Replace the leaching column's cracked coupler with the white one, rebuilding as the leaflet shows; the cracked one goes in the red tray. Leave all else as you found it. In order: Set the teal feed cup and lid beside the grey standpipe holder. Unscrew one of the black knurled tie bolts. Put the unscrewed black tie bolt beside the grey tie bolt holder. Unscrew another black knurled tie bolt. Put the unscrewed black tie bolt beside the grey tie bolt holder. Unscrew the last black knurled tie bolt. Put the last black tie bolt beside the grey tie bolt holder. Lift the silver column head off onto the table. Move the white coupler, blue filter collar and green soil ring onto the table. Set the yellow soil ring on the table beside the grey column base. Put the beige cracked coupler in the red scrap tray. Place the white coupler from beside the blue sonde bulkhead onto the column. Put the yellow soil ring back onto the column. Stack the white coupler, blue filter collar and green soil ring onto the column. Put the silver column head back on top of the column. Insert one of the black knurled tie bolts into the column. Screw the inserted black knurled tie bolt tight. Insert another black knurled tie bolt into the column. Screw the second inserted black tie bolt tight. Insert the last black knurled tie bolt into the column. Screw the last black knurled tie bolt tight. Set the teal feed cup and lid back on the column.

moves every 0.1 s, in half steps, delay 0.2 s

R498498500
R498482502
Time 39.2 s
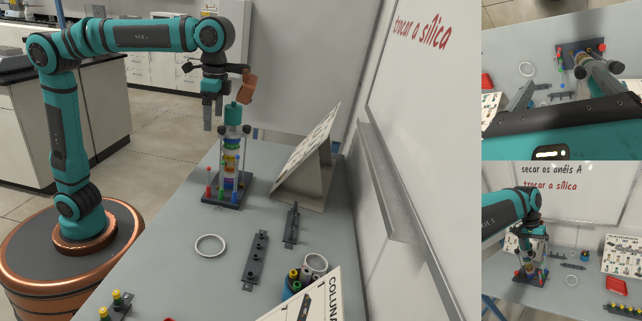C529 R483579445500600500518500598110

R498456502
R498424502
R499400504
R514400520500502500500
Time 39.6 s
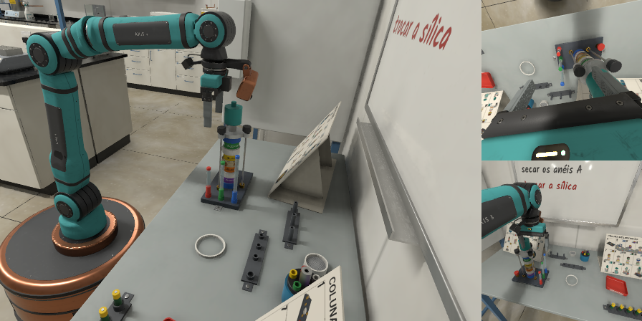C529 R483574445500600500518500598110

R532416543500506500500
R553452565500508500500
R562486580500510500500
R561508577500508500500
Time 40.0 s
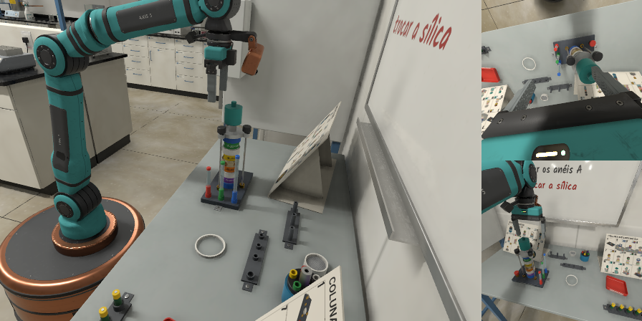C529 R487558449500600500520500598110

R549514565500508500500
R530508540
R511502520
hold
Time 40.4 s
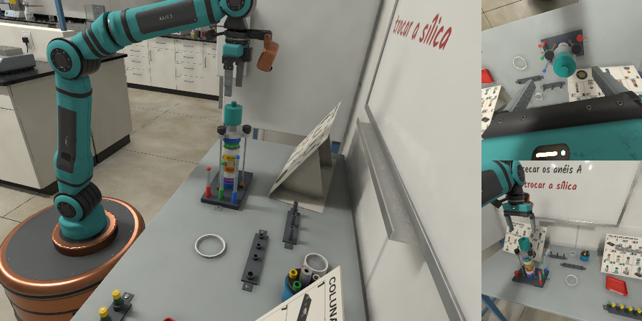C529 R497559462500600499525501597110

R498498501
hold
hold
hold
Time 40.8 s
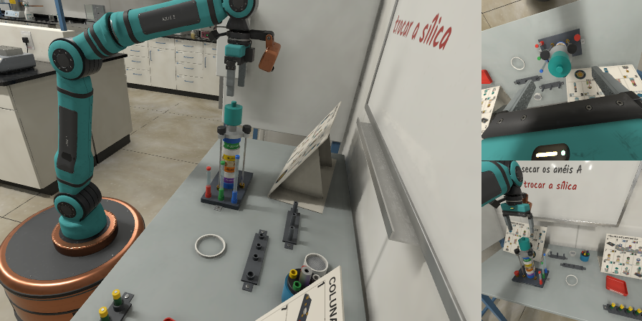C529 R498559463500600500526500597110

hold
R496496501
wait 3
E497501
E480510
E455522
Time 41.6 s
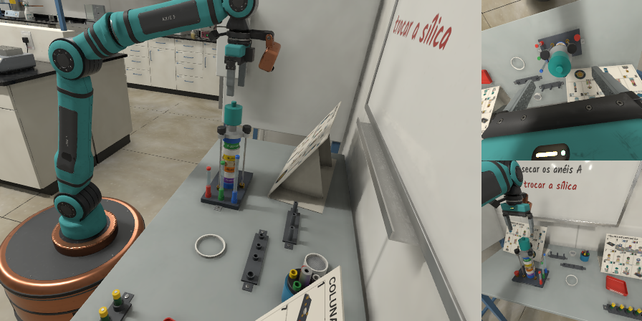C529 R498559463500600500526500597110

E435532
E434532
E454522
hold
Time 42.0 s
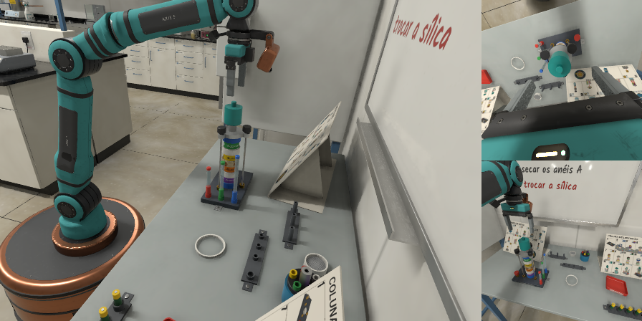C529 R498559463500600500526500597110

hold
hold
hold
hold
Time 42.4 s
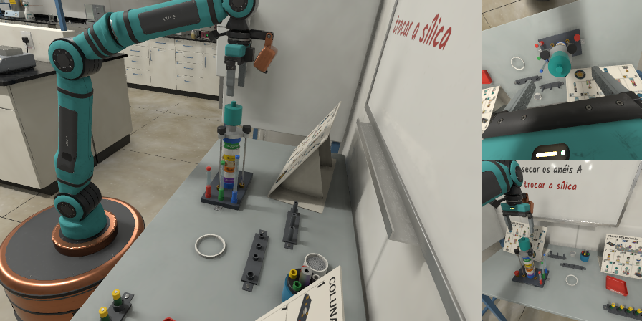C529 R498559463500600500526500597110

hold
R493526498500500500481
R490556494500500500474
R490584494
R493592496500500500493
R498586499
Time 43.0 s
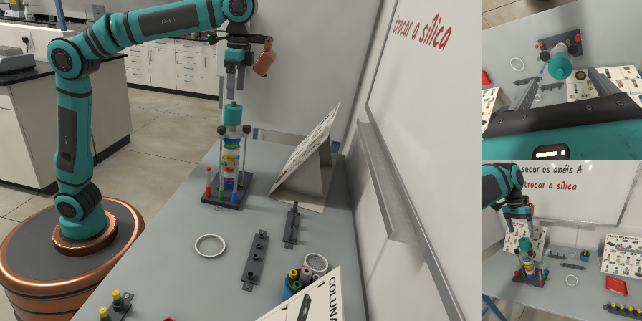C529 R498563463500600500526500597087

R498570499
R498540501
hold
hold
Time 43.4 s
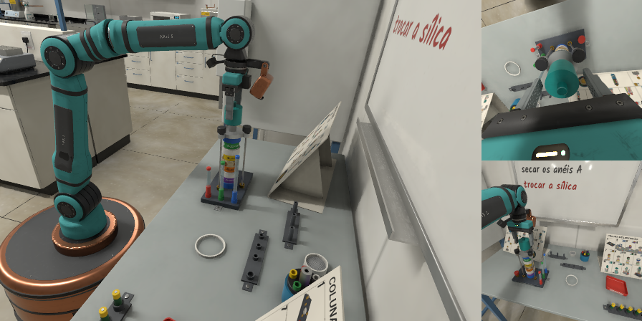C529 R497579462500600500526500597080

R498498501
hold
R498498501500500500472
hold
hold
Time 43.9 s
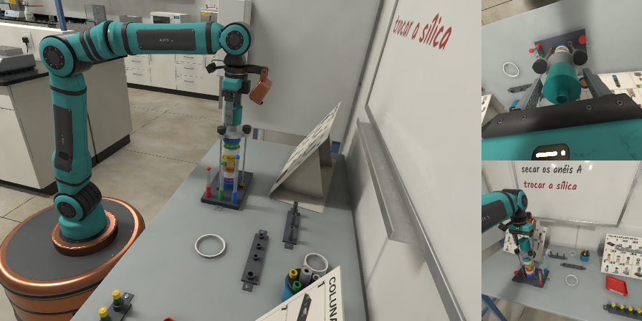C529 R497582462500600500526500597080

hold
R496492501
R498468501500500500495
R499438496500498500500
R504416474500494500500
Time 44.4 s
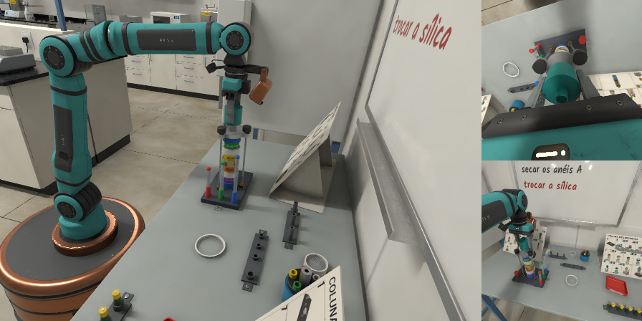C529 R497581462500600500526500597056

R507414447500490500500
R511448413500482500500
R515488390500478500500
R518526380500474500500
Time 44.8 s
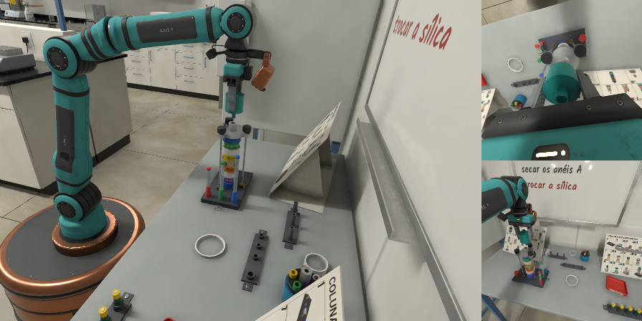C529 R498569459500600500523500597055

R519542379500474500500
R516556385500476500500
R515564390498476500500
R516572395498478500500
